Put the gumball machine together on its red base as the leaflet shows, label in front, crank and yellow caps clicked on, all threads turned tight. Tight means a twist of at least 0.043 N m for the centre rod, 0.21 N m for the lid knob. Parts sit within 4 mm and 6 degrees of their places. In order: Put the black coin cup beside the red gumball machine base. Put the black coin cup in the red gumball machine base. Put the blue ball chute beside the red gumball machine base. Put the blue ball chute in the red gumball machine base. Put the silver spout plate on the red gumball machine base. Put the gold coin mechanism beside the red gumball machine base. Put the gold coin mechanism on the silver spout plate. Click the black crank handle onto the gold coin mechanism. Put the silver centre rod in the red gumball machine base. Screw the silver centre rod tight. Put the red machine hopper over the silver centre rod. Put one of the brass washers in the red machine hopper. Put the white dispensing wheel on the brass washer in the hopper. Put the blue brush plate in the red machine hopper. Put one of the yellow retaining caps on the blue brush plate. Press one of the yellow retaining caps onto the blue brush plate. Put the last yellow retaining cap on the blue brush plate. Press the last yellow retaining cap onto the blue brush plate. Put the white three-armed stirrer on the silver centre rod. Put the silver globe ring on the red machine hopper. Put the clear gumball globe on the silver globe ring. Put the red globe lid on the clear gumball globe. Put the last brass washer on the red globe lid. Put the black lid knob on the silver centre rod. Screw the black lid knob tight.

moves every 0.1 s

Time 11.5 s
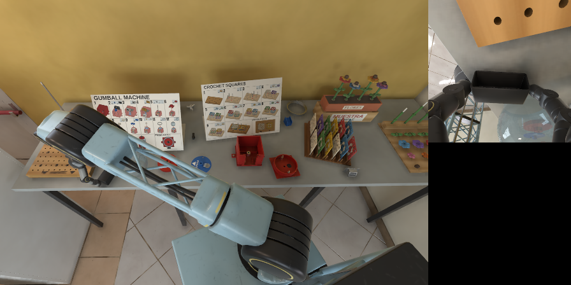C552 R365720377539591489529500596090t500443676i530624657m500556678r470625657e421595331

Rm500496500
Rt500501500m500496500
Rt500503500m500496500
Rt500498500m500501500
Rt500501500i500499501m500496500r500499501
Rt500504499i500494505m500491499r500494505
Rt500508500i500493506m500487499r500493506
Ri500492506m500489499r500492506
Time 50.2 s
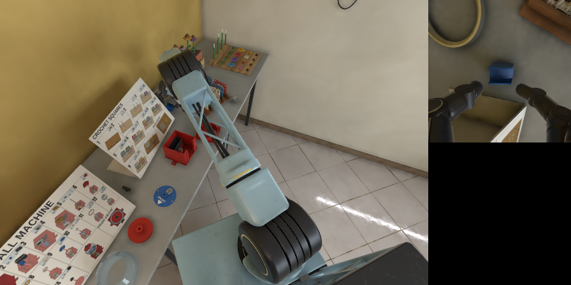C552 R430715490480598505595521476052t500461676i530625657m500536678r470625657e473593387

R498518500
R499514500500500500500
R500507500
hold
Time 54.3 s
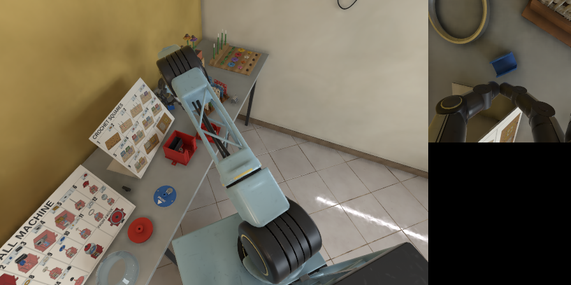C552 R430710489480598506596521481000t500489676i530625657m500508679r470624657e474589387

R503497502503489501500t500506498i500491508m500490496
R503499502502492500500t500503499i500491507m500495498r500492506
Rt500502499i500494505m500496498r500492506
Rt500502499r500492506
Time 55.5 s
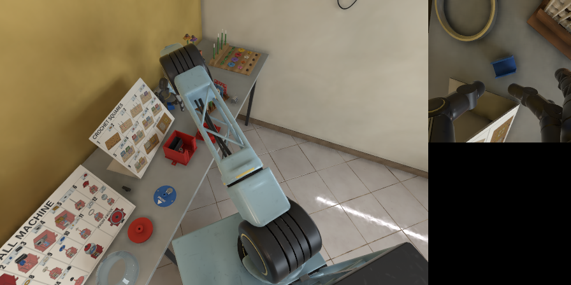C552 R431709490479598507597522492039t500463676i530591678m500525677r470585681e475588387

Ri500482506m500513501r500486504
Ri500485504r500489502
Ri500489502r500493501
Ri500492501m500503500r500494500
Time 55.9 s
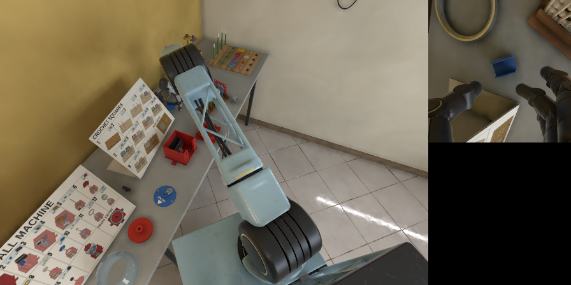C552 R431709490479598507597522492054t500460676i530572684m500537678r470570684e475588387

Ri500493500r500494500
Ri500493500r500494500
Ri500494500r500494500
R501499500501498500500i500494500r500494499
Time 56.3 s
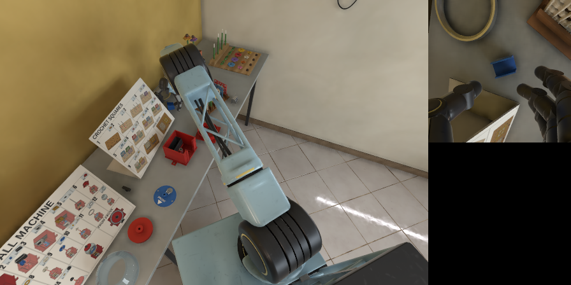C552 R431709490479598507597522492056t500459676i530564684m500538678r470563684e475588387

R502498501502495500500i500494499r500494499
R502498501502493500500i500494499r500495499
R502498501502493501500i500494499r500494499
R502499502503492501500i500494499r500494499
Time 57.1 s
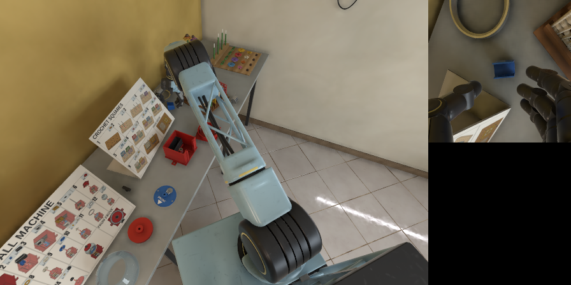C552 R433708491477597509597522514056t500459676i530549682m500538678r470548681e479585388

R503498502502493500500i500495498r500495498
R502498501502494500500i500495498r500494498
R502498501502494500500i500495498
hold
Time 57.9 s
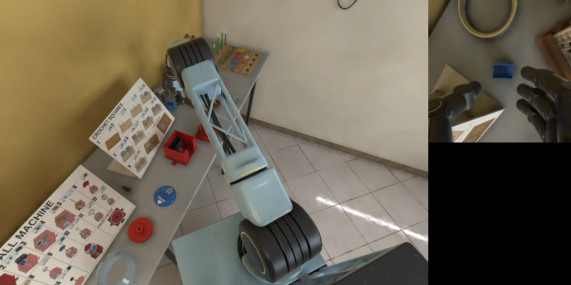C552 R433707492476597510594521526056t500459676i530541678m500538678r470541678e481584388

hold
R500511501
R499521502
R498527502
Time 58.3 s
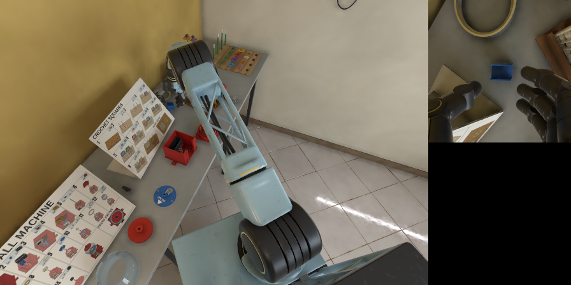C552 R433711492476597510594521526056t500459676i530541678m500538678r470541678e480587390

R497523501
R498517500
R498512500
R499507500
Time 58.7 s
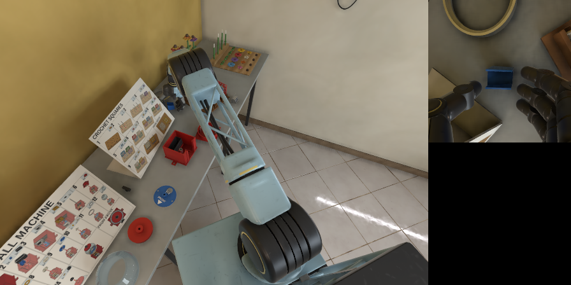C552 R432719493476597510594521526056t500459676i530541678m500538678r470541678e480593391

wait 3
R500501500
Rr500500499
hold
R500501500
Rr500501500
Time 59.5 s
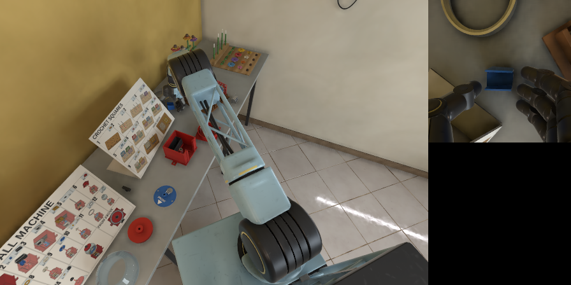C552 R432720493476597510594521526056t500459676i530541678m500538678r470540677e480594391

Rr500501501
Rt500512500m500488500
hold
Rm500488500r500501501
Rr500502501
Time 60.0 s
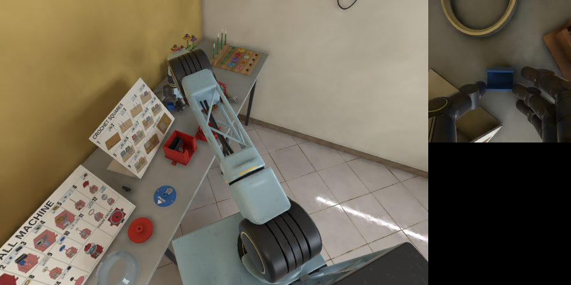C552 R432720493476597510594520526038t500468676i530541678m500529679r470540678e480594391

Rt500507499m500490498
Rt500510498m500486497
Rt500512498m500485497r500503501
Rt500514497m500484495
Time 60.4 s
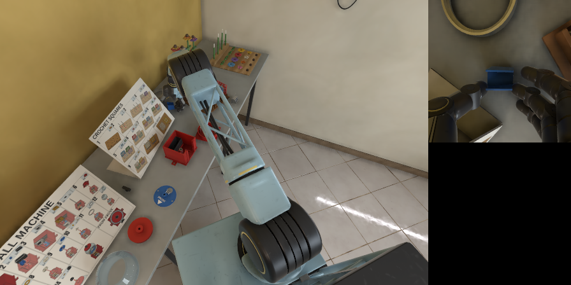C552 R432720493476597510594520526036t500470676i530541678m500529679r470541679e479594391

Rt500515496m500483495r500503500
Rt500515496
hold
Rt500500499m500493498r500499499
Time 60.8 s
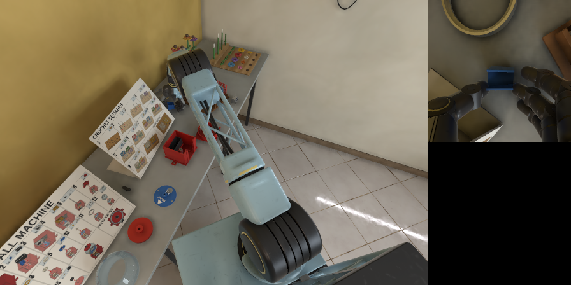C552 R432720493476597510594520526035t500471676i530541678m500530679r470542678e479594391

R500502501m500489497r500497499
Rt500500498m500485495
R500499500t500504498m500483495
R501488499500501501500t500508497m500483495r500500501
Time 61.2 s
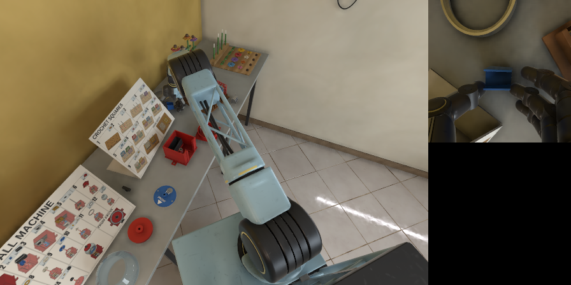C552 R432720493476597510594521526036t500466676i530541678m500525678r470539677e480594391

R503475499500502500500t500513497r500501501
R505464499500503500500
R506462497499504500500t500499501m500511503
R508463496499506500500t500495502m500513504
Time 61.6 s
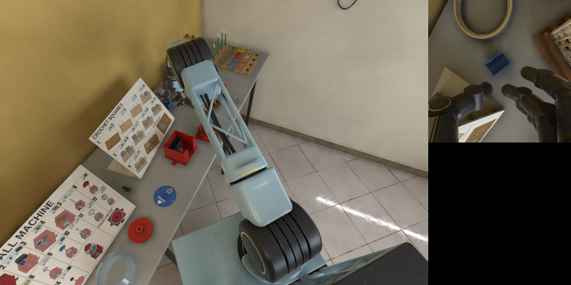C552 R434706492476597511596521520018t500476674i530541678m500517676r470540678e481584388

R506475497
hold
R500501500
hold
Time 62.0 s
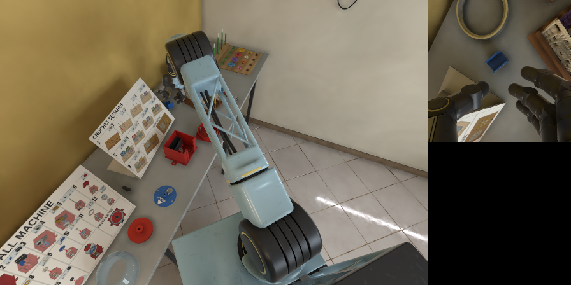C552 R436702491477597511596521518029t500472676i530541678m500524678r470540678e481579386

hold
R498498501498506500500t500502500i500547499m500498500r500548499
R495499504496513499500t500504500i500584479m500496500r500584479
R493499506495520498500t500504500r500575476
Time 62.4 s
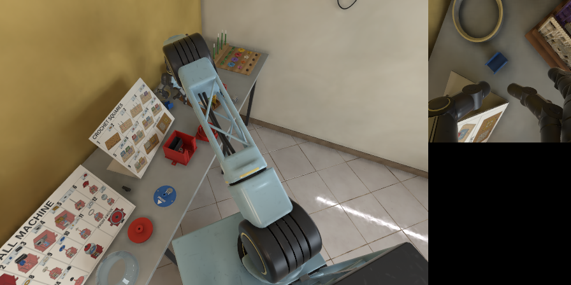C552 R434701492479597510598521506025t500474676i530602673m500522678r470602673e479580386

R492501507494524498500t500504500m500496500
R493504508494527498500t500504500m500496500
R494509507494528498500t500504500
R495510504495527498500t500502500m500497499r500501499
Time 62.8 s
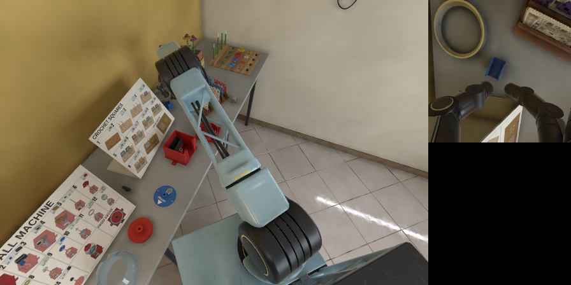C552 R432703495485599509593517466016t500478675i530622659m500518678r470624657e473590386

R497509502496524498500t500509497i500499500m500485495r500495504
R499508501497521498500t500502500i500502498m500500501r500501500
R499508501497517498500t500505498i500501499m500494498r500499501
Rt500498502m500507503r500503498
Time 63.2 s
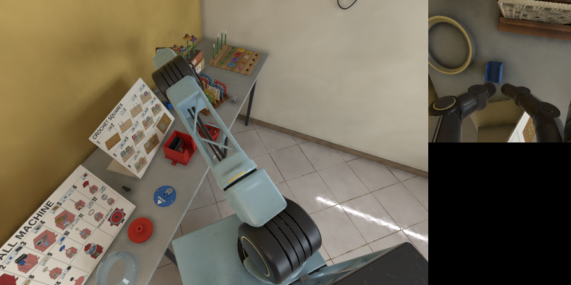C552 R431707496490599507580512441006t500483674i530620661m500512676r470623658e469597386

R500502500500503499500i500505496
hold
R500500500500500500500
Rm500501500
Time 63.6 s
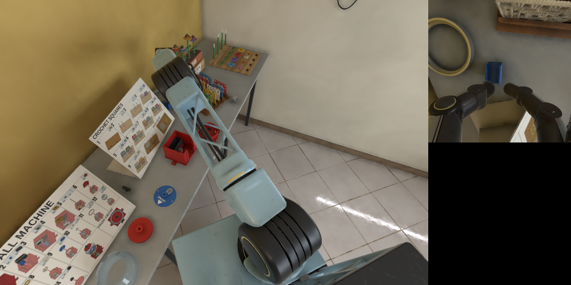C552 R431707496490599508579512441013t500480676i530624657m500517678r470625657e468598386

hold
R500501500
R499510501
R498521502
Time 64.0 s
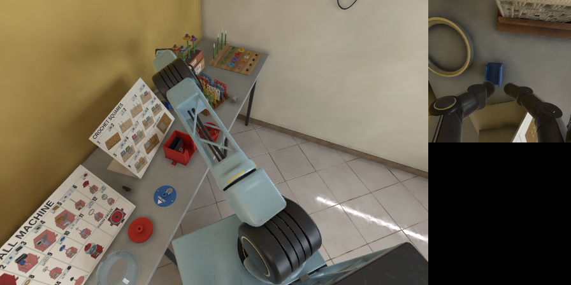C552 R431709496490599507580512441014t500480676i530625657m500517678r470625657e468599387

R498526501
R499523501
R499517500
R500513500
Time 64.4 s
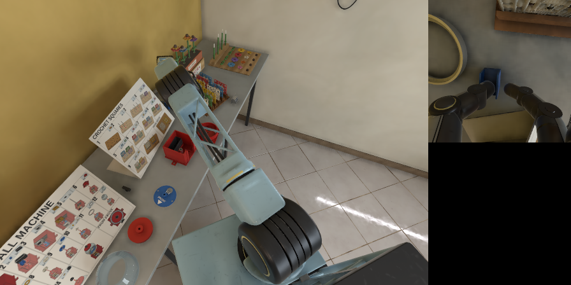C552 R430718496490599507580512441014t500480676i530625657m500517678r470625657e469607388

R499508500
hold
hold
hold
R500500500t500504500m500496500
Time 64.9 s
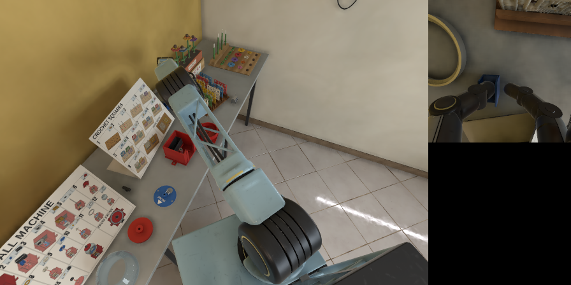C552 R430719496490599508580513441013t500481676i530625657m500517678r470625657e469608388

Rt500505500m500495500
Rt500505500m500495500
Rt500499500m500494500
R500500500m500494500
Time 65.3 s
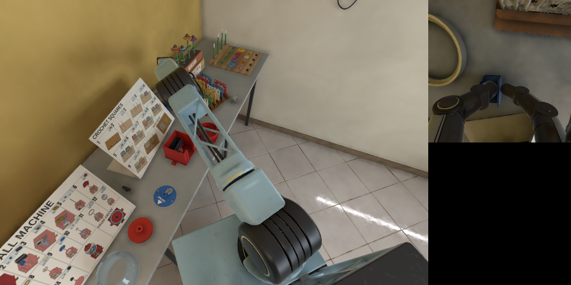C552 R430719496490599508580512441003t500484676i530625657m500511678r470625657e469608388

Rt500501499m500499499
Rt500505498i500498502m500496497r500498501
Rt500509497i500494505m500492495r500494505
Ri500493506r500493506
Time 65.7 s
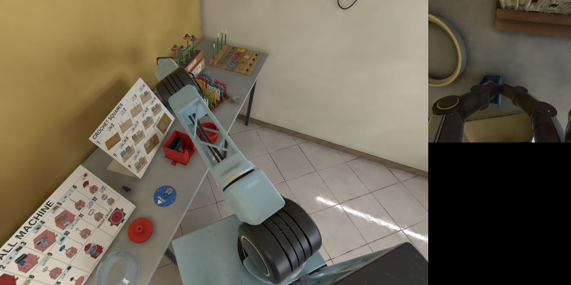C552 R430719496490599507580512441000t500486675i530621660m500509677r470621660e469608388

Rt500505499i500493506m500494498r500492506
Rt500503499i500492506m500496498r500492506
Ri500492506r500492506
Ri500495503m500495498r500492505
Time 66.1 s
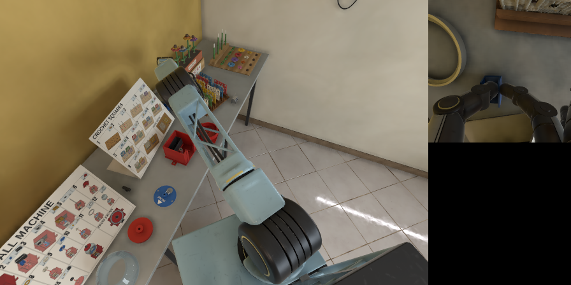C552 R430719496490599507580512441000t500486675i530612667m500509677r470612667e469608388

Ri500496503r500492505
Ri500496502
Ri500496503r500495503
hold
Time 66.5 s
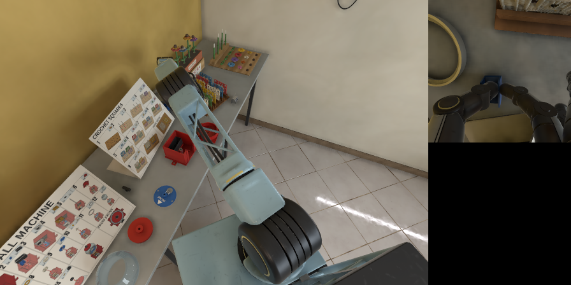C552 R430719496490599507580512441000t500486675i530608670m500509677r470604671e469608388

Ri500497501
Ri500501499
Ri500501499
Ri500497501
hold
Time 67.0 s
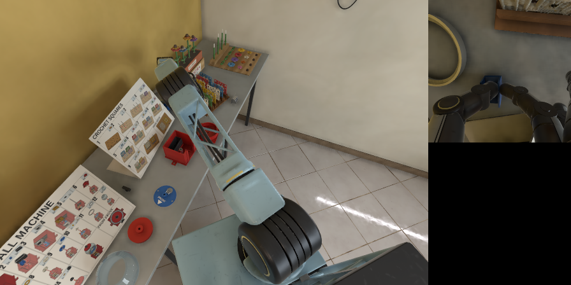C552 R430719496490599507580512441000t500486675i530606671m500509677r470603672e469608388

hold
hold
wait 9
R501491500
R502481499
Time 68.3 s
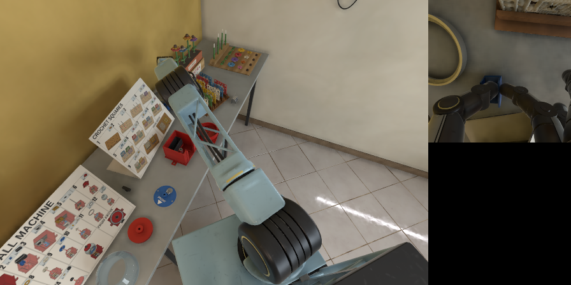C552 R430717496490599508580512441000t500486675i530602672m500509677r470603672e469607388

R505469496m500494498
R511465490m500495498
R520467482i500499501m500494498r500499500
R528474473499499500500t500505498i500497502m500493497r500497502
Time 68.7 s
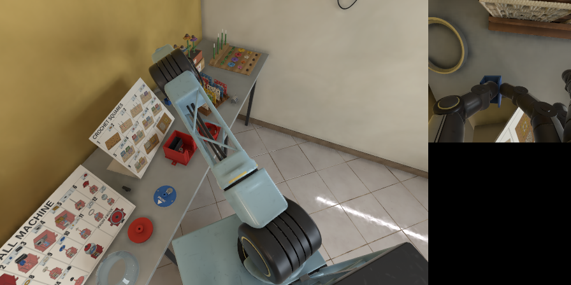C552 R436704491490599508580513441000t500486675i530602672m500509677r470602673e469591384

R531483466t500503499m500495498
R530492459t500504499m500494498r500498501
R528501452t500505498i500497501m500492497r500497501
R523508446t500506498i500497502m500491496r500497501
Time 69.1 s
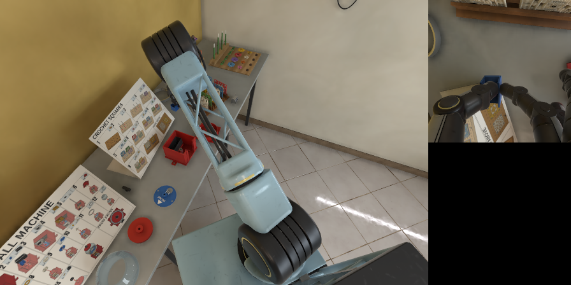C552 R448702474489599508580513441000t500486675i530598674m500509677r470599674e471569376

R517514445t500507497i500497502m500489495r500497501
R511520450t500508497i500497501m500488495r500497501
R506524457m500488494
R505523468t500509496m500487494r500498501
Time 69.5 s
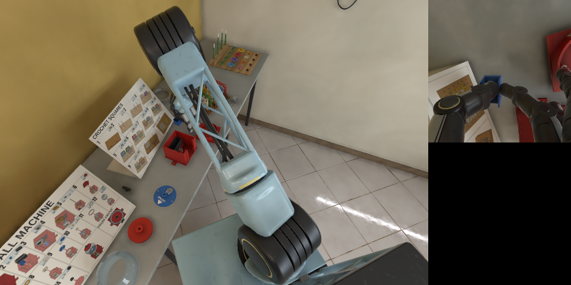C552 R452710454490599508580513441000t500487675i530595676m500509677r470595676e471559369

R505519477t500506498i500499500m500492497
R504511488t500505498m500493497
R501505495t500504499i500501500m500495498r500502499
Rt500505498m500493497
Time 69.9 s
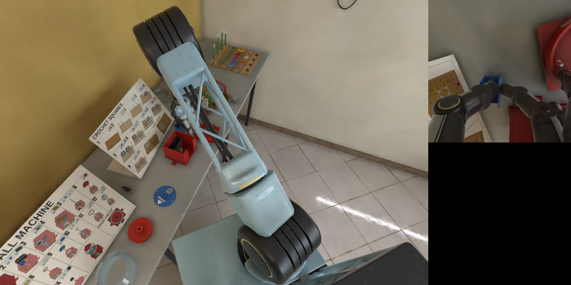C552 R453714450490599507580512441000t500486676i530597675m500509677r470595676e471559369

Rt500504499i500502500m500494498r500503499
R500500500t500505498m500492497
R500506501t500506497i500498501m500491496r500499500
R500511501t500503499i500499500m500495498r500499500
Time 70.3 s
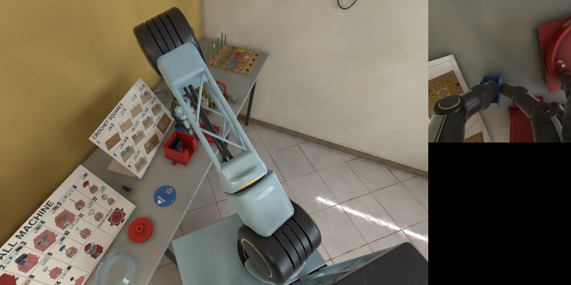C552 R453716450490599507580512441000t500487675i530598675m500509677r470596675e471560369

R500512500t500504498i500501499m500494497r500502499
R499509499t500505498i500500499m500493497r500502500
R500505499t500506498i500498501m500491496r500500501
Rt500507497m500490495r500497501
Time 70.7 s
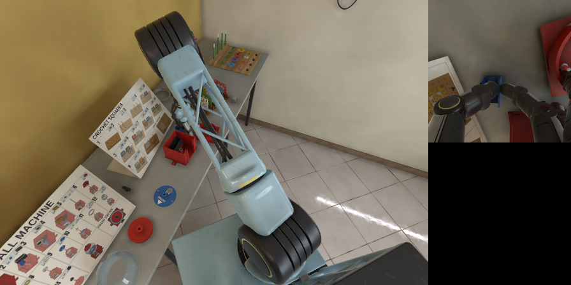C552 R453719450490599507580512441000t500487675i530599674m500509677r470598675e470562371

R500501500t500508497i500497502m500488495
Rt500509496i500496502m500487494r500498501
Rt500506497i500498501m500491496
Rt500502499i500499500m500497499
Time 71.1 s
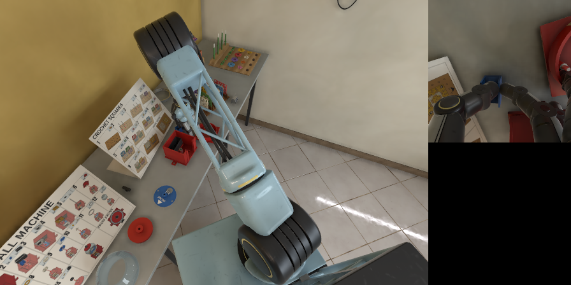C552 R453719450491599507580511441000t500487675i530598674m500509677r470596676e470562370

Rt500499500i500501500m500501500r500501500
Rt500499500i500501500
Rt500499500i500499500m500501500
Rt500499500i500499500m500501500
Rt500496500m500503500r500499500
